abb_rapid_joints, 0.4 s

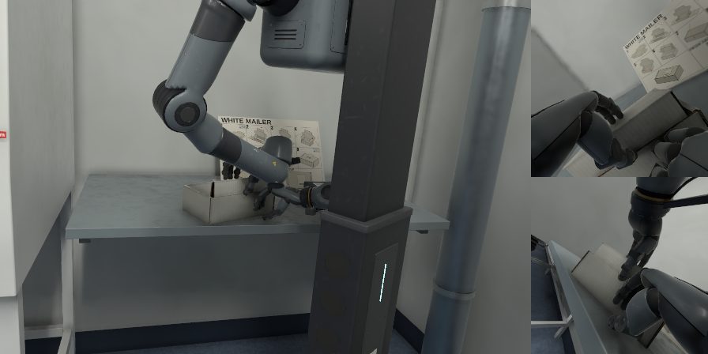R joints 9 42 -99 75 -88 -72 147, 287 -108 831, 61 19 -77, 74 22 64, 20, tips 17 29 124, 25 65 125, 6 65 125, -14 65 120. L joints 23 20 -99 88 -45 -78 112, 357 -77 907, 42 -7 -90, -89 13 -43, 57, tips 16 -11 124, 27 -84 125, 6 -85 125, -16 -82 121. Torso joints 872. Base. Camera -540 841 1224, 64 -74 -22, -74 -67 8
T_ROB_R: MoveAbsJ [9.3,41.7,-98.7,75.0,-87.5,-72.4,147.0], vmax, fine, tool0;
T_ROB_R: g_MoveTo 19.6;
T_ROB_R: Set_thumb [17.2,28.7,123.5];
T_ROB_R: Set_index [25.1,64.7,125.2];
T_ROB_R: Set_middle [5.6,64.8,124.7];
T_ROB_R: Set_ring [-14.2,64.7,120.4];
T_ROB_L: MoveAbsJ [23.1,20.3,-99.0,88.4,-44.6,-77.6,112.3], vmax, fine, tool0;
T_ROB_L: g_MoveTo 56.8;
T_ROB_L: Set_thumb [16.3,-11.3,123.8];
T_ROB_L: Set_index [26.9,-84.0,124.6];
T_ROB_L: Set_middle [5.6,-85.3,124.9];
T_ROB_L: Set_ring [-15.7,-82.0,121.0];
Set_torso [872.4];
Set_base [0.0,0.0,0.0];

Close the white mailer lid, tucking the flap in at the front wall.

T_ROB_R: MoveAbsJ [9.4,41.8,-98.7,75.0,-87.5,-72.2,147.0], vmax, fine, tool0;
T_ROB_R: g_MoveTo 19.7;
T_ROB_R: Set_thumb [17.1,28.9,123.5];
T_ROB_R: Set_index [25.3,65.1,125.1];
T_ROB_R: Set_middle [5.6,65.3,124.5];
T_ROB_R: Set_ring [-14.2,65.3,120.4];
T_ROB_L: MoveAbsJ [21.9,21.1,-97.1,92.2,-36.9,-76.1,106.7], vmax, fine, tool0;
T_ROB_L: g_MoveTo 63.5;
T_ROB_L: Set_thumb [16.2,-6.1,123.9];
T_ROB_L: Set_index [27.1,-88.4,124.6];
T_ROB_L: Set_middle [5.6,-88.4,124.9];
T_ROB_L: Set_ring [-15.9,-87.4,121.0];
